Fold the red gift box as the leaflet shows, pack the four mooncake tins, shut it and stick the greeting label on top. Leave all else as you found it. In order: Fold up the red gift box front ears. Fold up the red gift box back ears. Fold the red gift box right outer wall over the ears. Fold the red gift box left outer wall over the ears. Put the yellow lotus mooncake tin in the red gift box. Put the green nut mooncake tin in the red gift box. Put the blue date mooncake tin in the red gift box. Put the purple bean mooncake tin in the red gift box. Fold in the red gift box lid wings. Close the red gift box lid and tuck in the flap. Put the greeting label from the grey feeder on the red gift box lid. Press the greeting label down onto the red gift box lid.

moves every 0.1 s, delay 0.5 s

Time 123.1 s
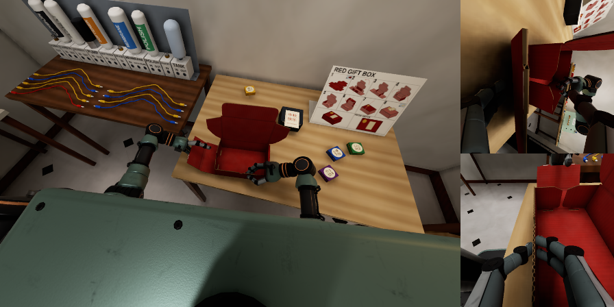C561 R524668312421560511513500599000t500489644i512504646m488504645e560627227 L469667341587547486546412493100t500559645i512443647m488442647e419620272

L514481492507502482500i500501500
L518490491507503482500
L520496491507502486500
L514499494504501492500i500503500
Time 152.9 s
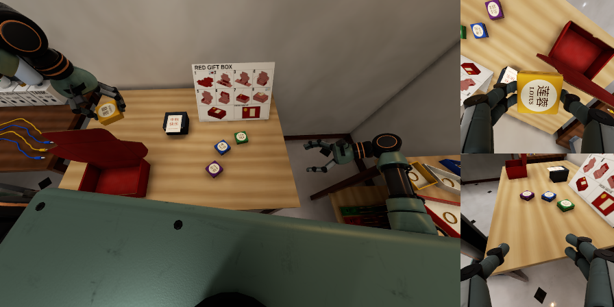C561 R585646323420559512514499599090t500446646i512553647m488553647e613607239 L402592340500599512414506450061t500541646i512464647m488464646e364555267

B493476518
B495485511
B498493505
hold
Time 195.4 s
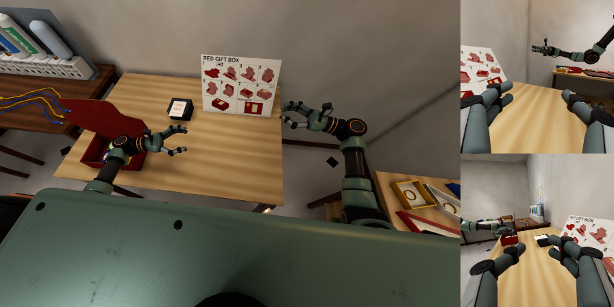C561 R554612355407500538538503593035t500473646i512526646m488526646e593617255 L451635340599500514514498401077t500548645i512453647m488453647e396613255

B497560502
B496564503
B496566503
B496570502
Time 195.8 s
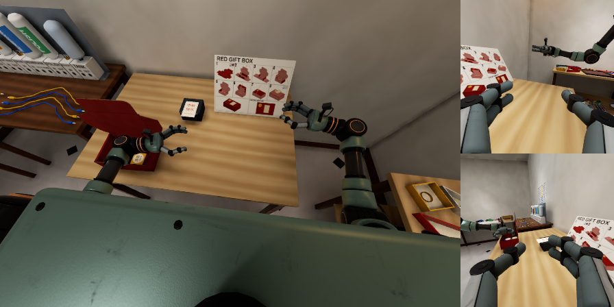C561 R554612355407500538538503593035t500473646i512526646m488526646e595617254 L451635340599500514514497401077t500548645i512453647m488453647e398613255

B496571502
L500499499 B496574503
B496572503
B496574503
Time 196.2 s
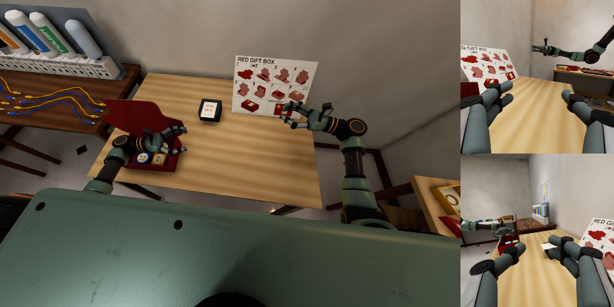C561 R554612355407500538538503593035t500473646i512526646m488526646e593617255 L451635340599500514514497401077t500548645i512453647m488453647e396613255

B496571502
B496570502
B496569502
B497565503
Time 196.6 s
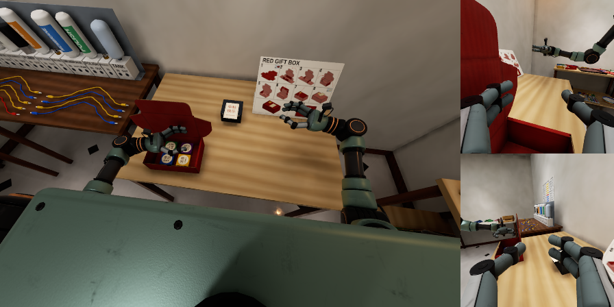C561 R554612355407500538538503593035t500473646i512526646m488526646e597617254 L451635340599500514514497401077t500548645i512453647m488453647e400613255

B497562503
B497557502
B497552501
B497548502
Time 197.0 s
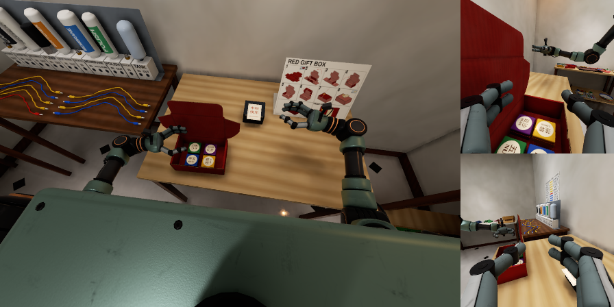C561 R554612355407501538538503593035t500473646i512526646m488526646e593617255 L451635340599500514514497401077t500548645i512453647m488453647e396613255

B498542502
B498535501
B499530501
B499523501
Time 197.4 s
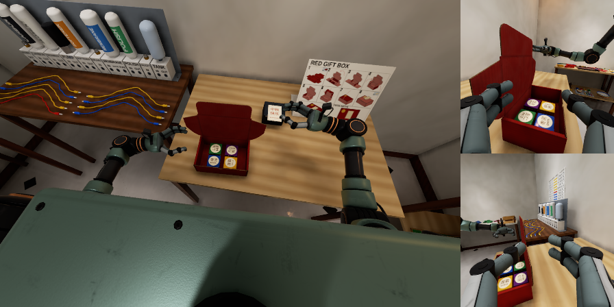C561 R555612355407501538538503593035t500473646i512526646m488526646e597617254 L451636340599500514514497401077t500548645i512453647m488453647e400613255

B499516501
B499508500
hold
hold
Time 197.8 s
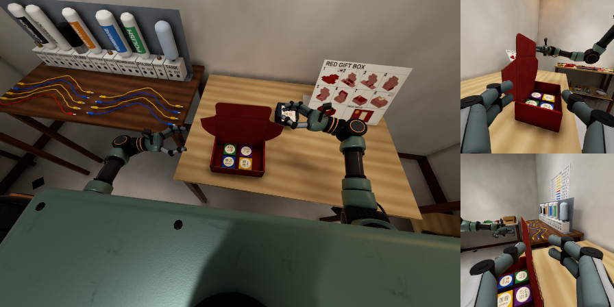C561 R555612355407501538538503593035t500473646i512526646m488526646e596617255 L452635340599500514514497401077t500548645i512453647m488453647e398613255

hold
hold
hold
L514488510t500496500i500503500m500503500
